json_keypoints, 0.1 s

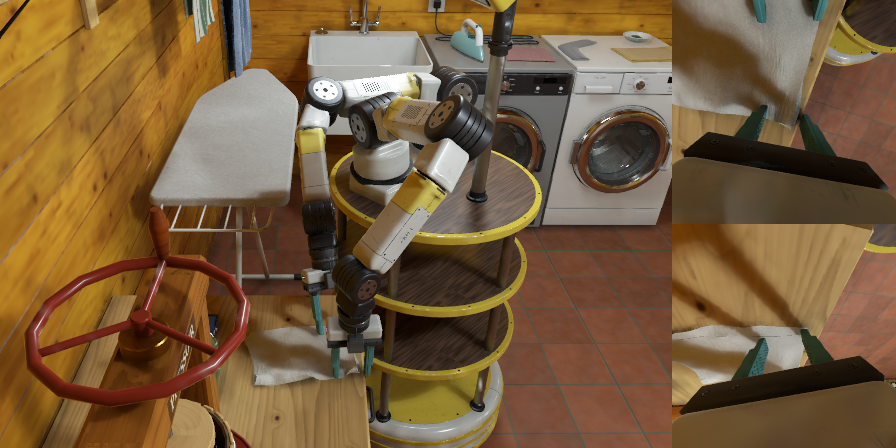R -84 482 18, -38 19 -90, -42 -91 -2, 57. L -208 555 14, 5 -4 -100, -65 -76 0, 57. Camera -846 1279 986, 59 -61 -53, -72 -70 1
{"right": {"points": [-37.6, 459.4, 126.0, -67.4, 517.5, 18.2, -99.7, 447.4, 17.0]}, "left": {"points": [-214.2, 559.8, 133.5, -232.7, 525.3, 13.8, -182.9, 583.7, 13.9]}}

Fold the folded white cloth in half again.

{"right": {"points": [-36.0, 463.0, 123.4, -67.9, 516.5, 15.4, -96.1, 455.4, 14.5]}, "left": {"points": [-211.8, 563.0, 132.9, -225.4, 534.0, 13.2, -185.4, 580.9, 13.2]}}
